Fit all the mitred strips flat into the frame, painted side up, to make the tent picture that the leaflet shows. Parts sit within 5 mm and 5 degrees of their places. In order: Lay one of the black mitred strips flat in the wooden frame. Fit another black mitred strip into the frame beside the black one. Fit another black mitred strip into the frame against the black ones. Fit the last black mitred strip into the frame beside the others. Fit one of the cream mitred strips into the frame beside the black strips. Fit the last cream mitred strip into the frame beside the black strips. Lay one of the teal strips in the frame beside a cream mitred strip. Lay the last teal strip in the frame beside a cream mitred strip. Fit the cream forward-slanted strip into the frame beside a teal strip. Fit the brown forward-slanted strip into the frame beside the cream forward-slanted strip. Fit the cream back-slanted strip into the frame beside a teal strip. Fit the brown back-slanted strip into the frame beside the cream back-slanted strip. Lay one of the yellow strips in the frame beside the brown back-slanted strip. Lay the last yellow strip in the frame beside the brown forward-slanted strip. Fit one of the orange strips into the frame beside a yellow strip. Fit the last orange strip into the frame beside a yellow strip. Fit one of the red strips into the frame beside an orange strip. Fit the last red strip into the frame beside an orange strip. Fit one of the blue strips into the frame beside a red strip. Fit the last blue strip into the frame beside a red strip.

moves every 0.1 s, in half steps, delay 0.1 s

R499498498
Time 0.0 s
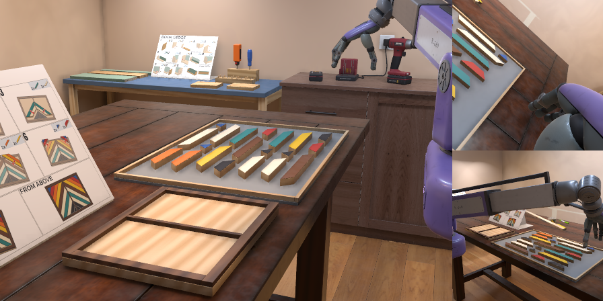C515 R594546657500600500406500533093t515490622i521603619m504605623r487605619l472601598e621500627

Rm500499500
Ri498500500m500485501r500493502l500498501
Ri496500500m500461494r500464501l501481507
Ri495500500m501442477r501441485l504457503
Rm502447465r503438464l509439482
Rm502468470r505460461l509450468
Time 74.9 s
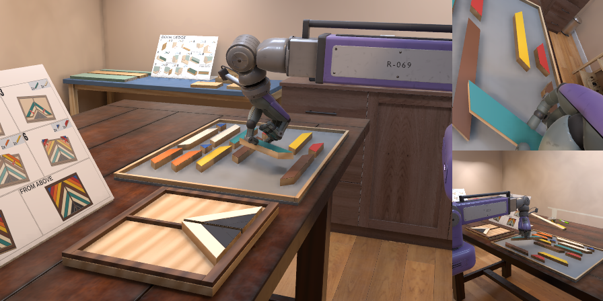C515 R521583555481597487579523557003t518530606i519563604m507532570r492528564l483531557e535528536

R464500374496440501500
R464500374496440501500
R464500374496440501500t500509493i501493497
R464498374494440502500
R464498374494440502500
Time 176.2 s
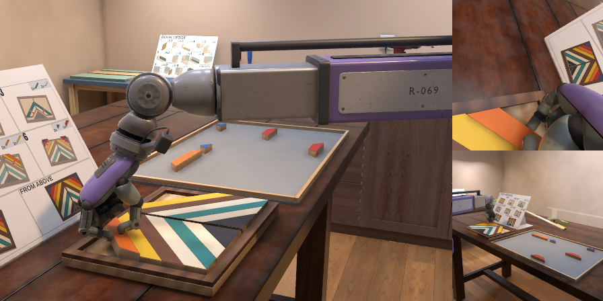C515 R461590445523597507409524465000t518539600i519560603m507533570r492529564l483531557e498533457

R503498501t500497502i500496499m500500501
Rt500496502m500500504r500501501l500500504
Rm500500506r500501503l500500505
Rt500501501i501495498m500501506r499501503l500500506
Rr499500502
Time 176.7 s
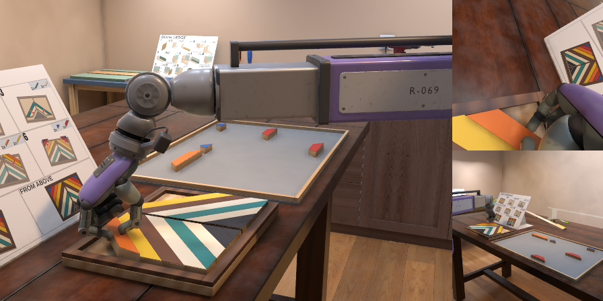C515 R460590444523597507409524465000t518536602i519559604m507533573r492529566l483531559e498533456

Rm500501502r499500501
R505500502t500499501i500498499m500501503r500500501l501500502
R505502502t499493503i499507500m499501506r500501503l500501506
Rt498485503i497515501m499501503r500501507l500501505
Rt498485504i497516501m500501503r500501507l499501505
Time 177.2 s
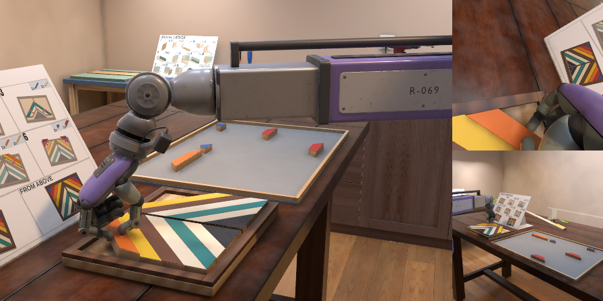C515 R460590444523597507409524465000t518537602i519560604m507534578r492530570l483531562e498533456

R503490501t499489502i498512501m500501503
R503480501t500494500i499505500m500501503l500501504
R503472501m500502505
R501468502
R503472514500502500500
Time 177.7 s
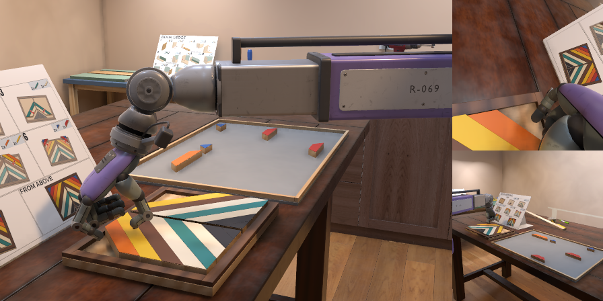C515 R461587445523597507409524465022t516520606i516577605m506536584r492531578l482532570e498531457

R506482532500506500500
R508490555500510500500
R510494575501512502500
R513494600501516502500
R517496622501520502500
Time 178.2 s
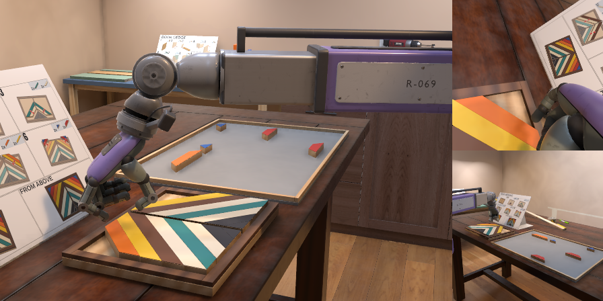C515 R462583454523597506407524470022t516519606i516577605m507537587r492531578l482533570e500528464

R520496634500524500500
R519498638500524500500
R519498636501524502500
R519498636503522501500
R520498634503522501500
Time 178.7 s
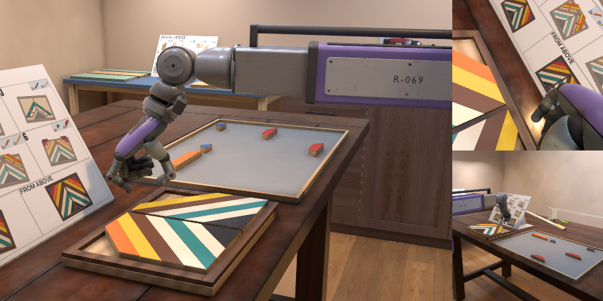C515 R466583486522597501403522489022t516519606i516577605m507537587r492531578l482533570e506528488

R518498635503522501500
R519500636503524501500
R519500636503524501500
R519498636503524501500
R519498636503524501500
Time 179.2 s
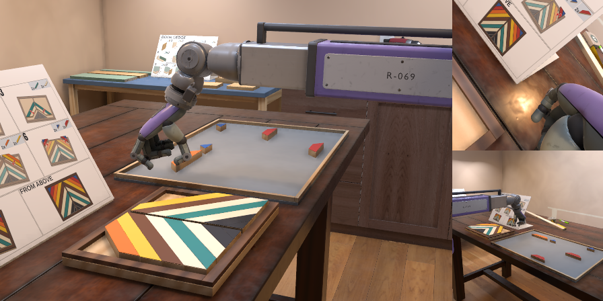C515 R471583519521598497403521508022t516519606i516577605m507537587r492531578l482533570e511528513

R520500634503522501500
R520506634502522499500
R517512622502520499500
R513518606503518501500
R511522579503514501500
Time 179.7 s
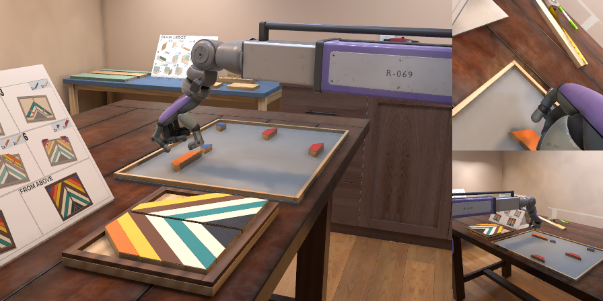C515 R476584552520598493406521527022t516519606i516577605m507537587r492531578l482533570e514529538

R510520558503512501500
R505512535
R503504514
hold
R502498499500500500500
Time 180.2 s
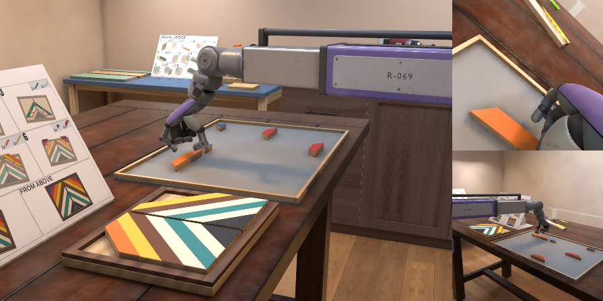C515 R477588566519598493408520535022t516519606i516577605m507537587r492531578l482533570e515533548

hold
R502500499t500502499i500498500
R502508499t501504498i501495500
R500516500
R500520500t501505499i501495500
R500518500t500505500i500495500
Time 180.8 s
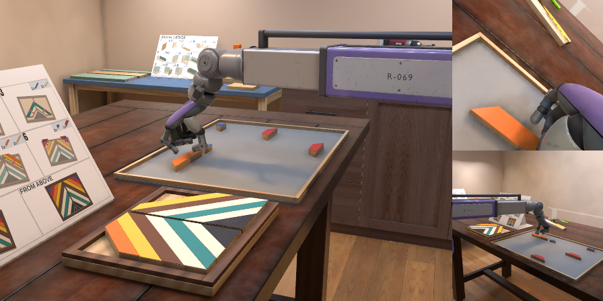C515 R477590566519598493408520535017t517523604i517573605m507537587r492531578l482533570e515534548

R502514499t500504500i500495500
R502508499i500495500
R502504499t501502500i501495500
Ri501495499
Rt500503500i501495499
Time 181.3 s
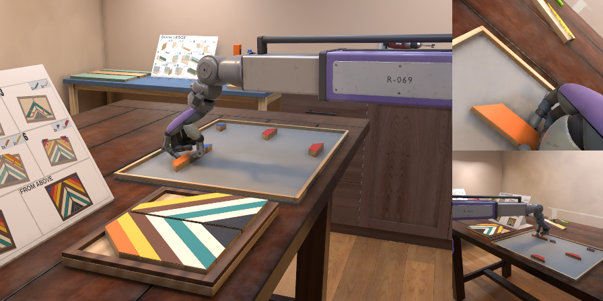C515 R477594566519598493408520535009t517528604i518566605m507537587r492531578l482533570e515537548

Rt500499500i500499500
Rt500502499i500497499m500499499r500500498l500500499
R503496501t500506497i501494497m500498496r500499496l501499496
R502488499t500508497i501492496
R502478499m500498496r500499496l502499496
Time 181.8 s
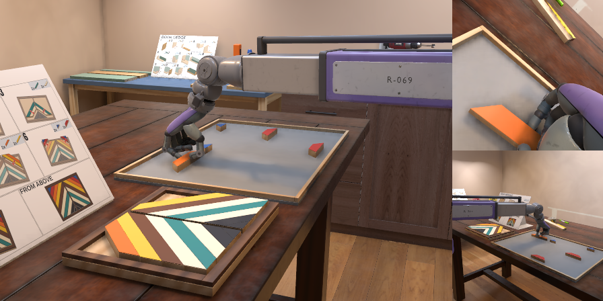C515 R477594566519598493408520535006t518529604i518563605m507536586r492531577l482532569e515537548

R500470500t501509496i502491496m500498496r500499496l502500496
R500466496500502500500m500498496r500499496l501500496
R502466482500506500500m500499496r500499496l501499496
R504468462499512498500i501492497m500499496r500499496l500499496
R505472440499518498500m500499496r500499496l500499496
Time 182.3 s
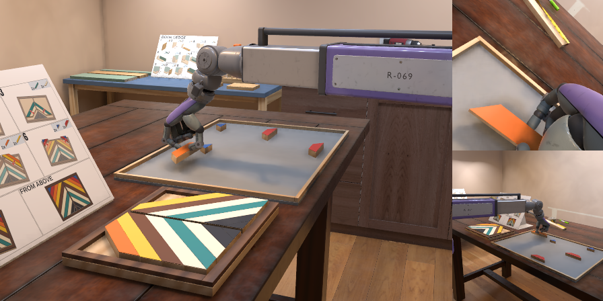C515 R477587564519598492409520536004t519529606i519562604m507533579r492529571l484531562e515532547

R504480421499524498500m500499496r500499496
R505488402499530496500t500509494m500499496r500499496l500500498
R505492386497536497500
R504496378497538497500m500500497r500500497
R505498380497538497500
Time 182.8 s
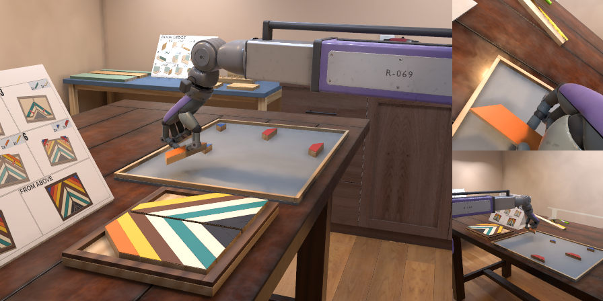C515 R478583543519597487420523555003t518529606i518563605m507532574r492528566l483530557e515528526

R504498378497538497500
R506498377495538498500i501492497m500501498r500501498
R505500380495538498500
R506504384495538498500
R506508399497532499500
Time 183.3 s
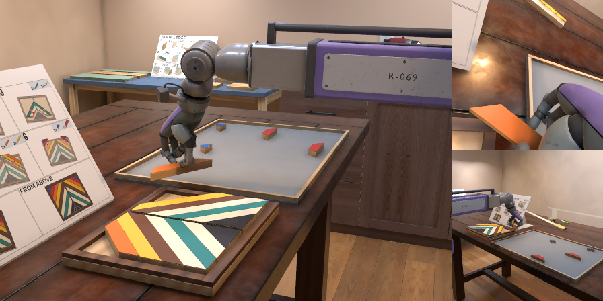C515 R478583512515597479443526578003t518529606i518563605m507533571r492528565l483531557e514528497

R504510417497526499500
R502510439496520500500
R502508461496514500500
R503504480
hold
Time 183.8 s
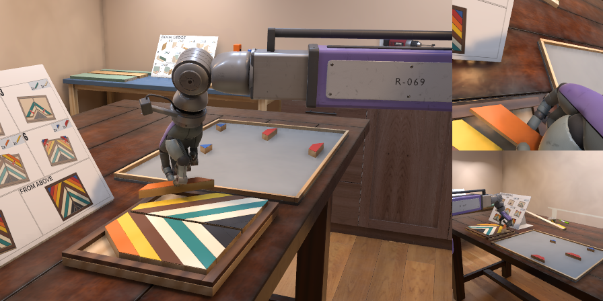C515 R478585493510596474461528588003t518529606i518563605m507533570r492529565l483531557e513529480

hold
hold
R503504503499498498500t499509493i501493497r499500498
R504510505499498496500
R505512502499498496500
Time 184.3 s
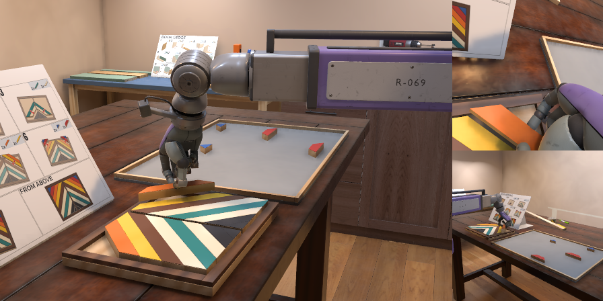C515 R479586492511596474462529588003t518530605i518563605m507533570r492529564l483531557e513530479

R504508499
R503504497
R504502499
R504502499
R503504501
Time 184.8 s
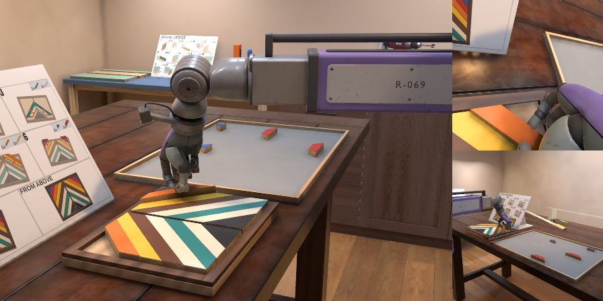C515 R479588491512596473462530587003t518530605i518564605m507533570r492528564l483530557e512532479

R501506502
R501506502
R503504501
hold
hold
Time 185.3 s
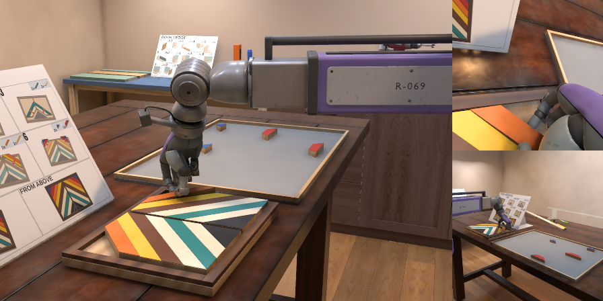C515 R479590491512596473462529587003t518530605i518564605m507533570r492528564l483530557e512533479

hold
R503500501t500504497i501496498r500500499
Rt499500500i500501500r500499500
Rt500499500r499500500
R501496502r500500499
R501488502t500498500i500501501r500500499
R503480501t500498500i500501500
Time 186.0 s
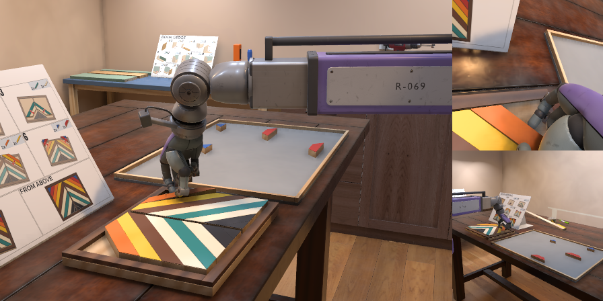C515 R479590491512596473462529587005t518529605i518565605m507533570r492528565l483530557e512533479

R503474501t500495499i499505500m500500501r500501500l500500501
R503470503t499493500i499508499m500501508r500500503l500499505
R507474517500498500500t499491502i499510500m500502509r499502507l500501508
R516482535502494499500t499495502m500502509l500501506
R526488556502490499500t499498501m499502508r500501504l500502509
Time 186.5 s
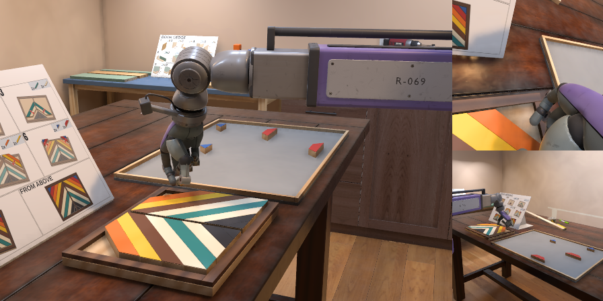C515 R480584492512596473461529587017t517522605i517573605m507534576r492529568l482530561e513528480

R535492574501486502500m499502507r500501503l500501506
R545494594501482502500m499501506r500501503l500501506
R555496607503480501500m500501503r500501503l500501502
R563498617503478501500r500501503l500501502
R568498615503478503500l501501502
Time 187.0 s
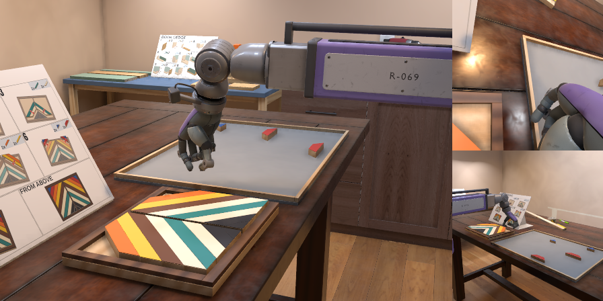C515 R489583512515596476450528582022t516520606i517577606m506536586r492531576l482532569e523527496

R570498614503478503500
R573498611503478501500
R574500608503478501500
R578500607504476500500
R582498606505476502500
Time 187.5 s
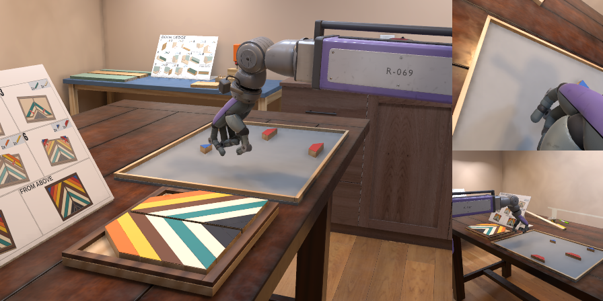C515 R505582537517596480436527572022t516520606i517577606m506536586r492532578l482532570e540527520

R585498602503478503500
R588498599503478501500
R589500596503478501500
R591500596503478501500
R592500593503478501500
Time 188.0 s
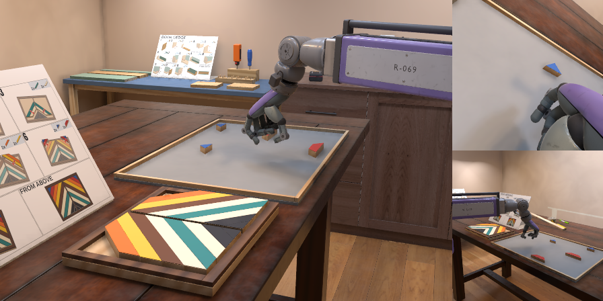C515 R528582565519597486421523557022t516520606i517577606m506536586r492532578l482532570e559528541

R596502592503476501500
R595508585503478501500
R589514575503480501500
R575520561501484502500
R556522545500488500500
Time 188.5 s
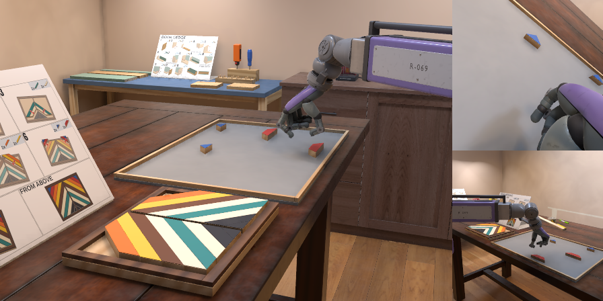C515 R551584587519598491411521541022t516520606i517577606m506536586r492532578l482532570e579529561

R540520532502492499500
R521510515502494499500
R508502505
hold
hold
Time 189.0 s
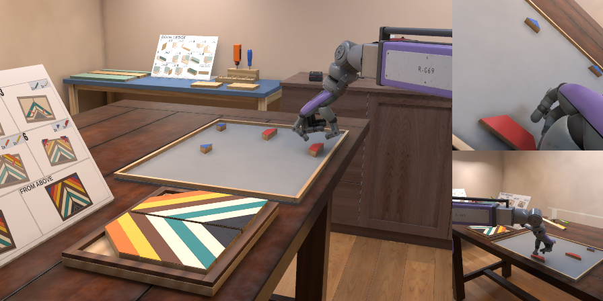C515 R561588594519598493408520534022t516520606i517577606m506536586r492532578l482532570e587533569

R499500498
hold
hold
R499500496
hold
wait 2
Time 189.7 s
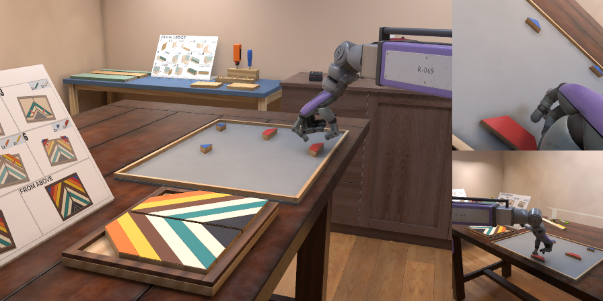C515 R560588594519598493408520534022t516520606i517577606m506536586r492532578l482532570e587533568

R498508494t501502498i500496499
R496516491t501504498i500495500
R494520490t501504498i500495500
R497518493t501505499i501495500
R499514496t501504500i501495500
R499512498t501504500i501495499
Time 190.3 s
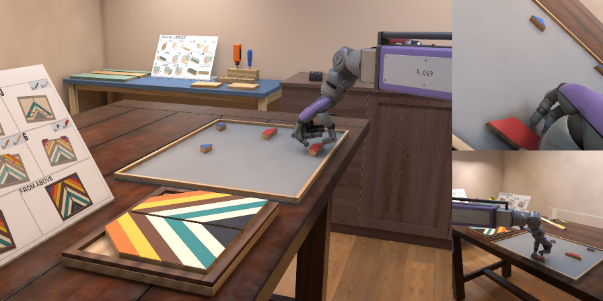C515 R559592592519598493408520534015t517524604i517572606m506536586r492532578l482532570e586536567

Rt500502500i500495499
Rt500502500i500495499
Rt499502500i500495500
Rt500503500i501496500
Rt500499500i500499500
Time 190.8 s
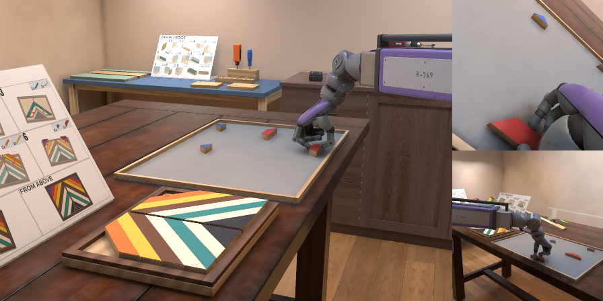C515 R559594592519598493408520534008t518528604i518565605m506536586r492532578l482532570e586537567

Rt501503498i501497498m500499499r500499498l500500499
R501490497t501506497i501494496m500498496r500499496l501499496
R501482497t500508496i501493496
R500472500m500498496r500499496l502499496
R497470499t500509496i501492497m500498496r500499496l502500496
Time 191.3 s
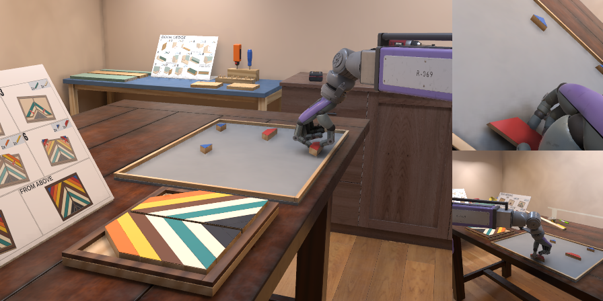C515 R559592592519598493408520534005t518529605i518563604m506535583r492531575l482531567e586536566

R487466488m500499496r500499496l502500496
R475468473500496500500m500499496r500499496l501499496
R457472457499492498500m500499496r500499496l501499496
R445478442499490498500m500499496r500499496l500499496
R428488425499488498500t500509494m500499496r500499496
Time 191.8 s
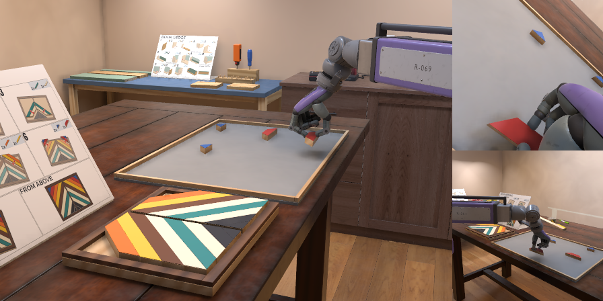C515 R554584588519598493408521532003t518529606i518563604m506533578r492529570l484530561e582529563

R417492412500486500500m500499496r500499496
R412496406498484501500m500500496r500500496l500501499
R413498403497484499500
R414500400497484499500
R414498400498486501500m500500498r499500497l501501500
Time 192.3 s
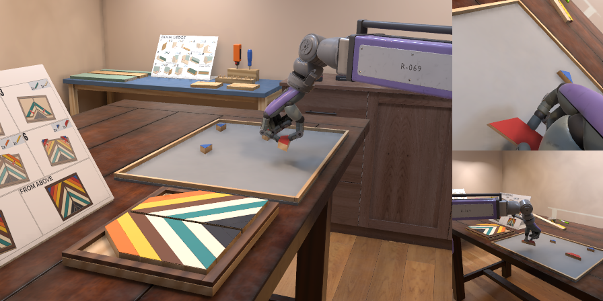C515 R534583567522597496405522521003t518530606i518563604m507532572r492529565l483531557e565528547

R416498400498486501500
R417498397498484501500
R419500396498484501500
R420500394498484501500
R422500393497484499500
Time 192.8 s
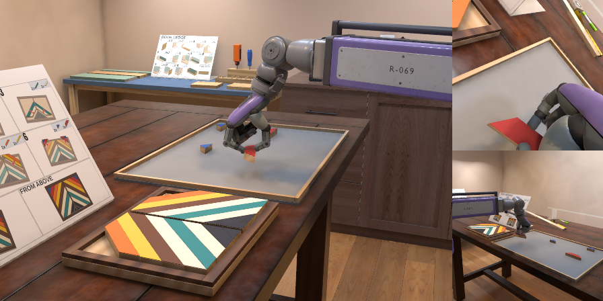C515 R515583544523597498403524509003t518530606i518563604m507532570r492529564l483531557e548528528

R424498392497484499500
R426498393498484501500
R428498393500484500500
R429500390498484501500
R429500388498484501500
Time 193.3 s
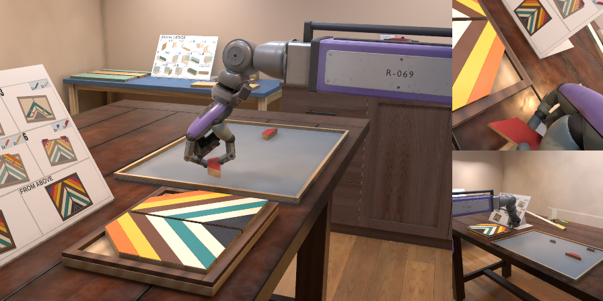C515 R495583517525597501403525495003t518530606i518563604m507532570r492529564l483531557e531527509

R432500387497484499500
R434498386497486499500
R437498387498486501500
R439498386498484501500
R440498384500484500500t500509493i501493497
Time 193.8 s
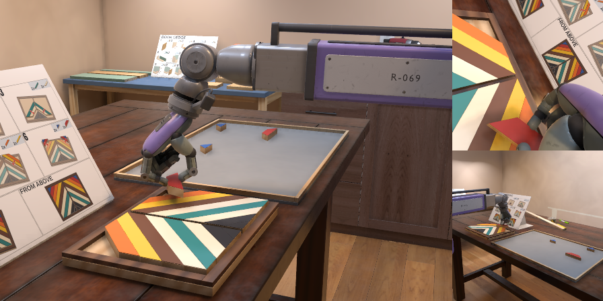C515 R478583489526596504405527483003t518530606i518563604m507532570r492529564l483531557e514527489

R442498383499484498500
R444500382497484499500
R446504384497484499500
R456508397498486501500
R464508413498490501500
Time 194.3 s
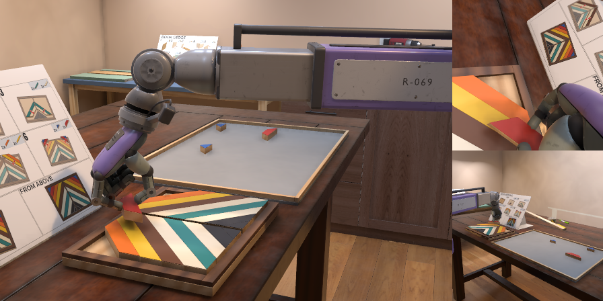C515 R461583457527596509409528468003t518530605i518563604m507532570r492529564l483531557e497527466

R473508435498492501500
R482508453498494501500
R491504476
hold
hold
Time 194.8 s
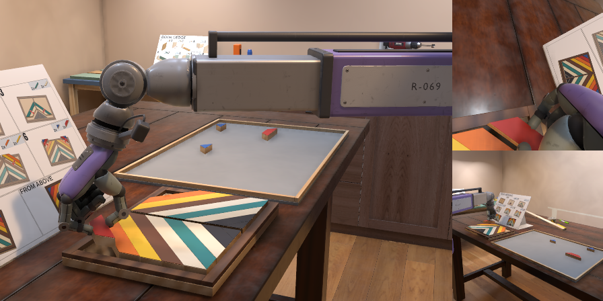C515 R455585442527596510412529462003t518530605i518563604m507532570r492529564l483531557e489529453

R503498501
hold
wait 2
R504496505
hold
hold
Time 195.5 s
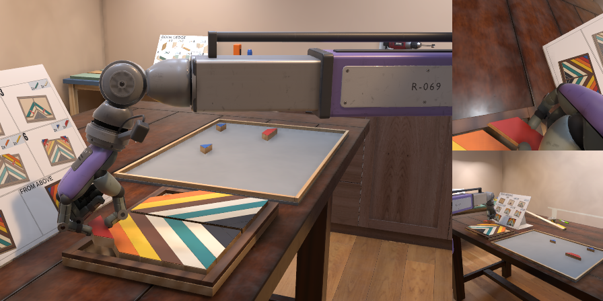C515 R454586442526596510412528462003t518530605i518563604m507532570r492529564l483531557e490529454

hold
R503504501501500502500
R504512500501500504500
R507514502
R508508503i501493498
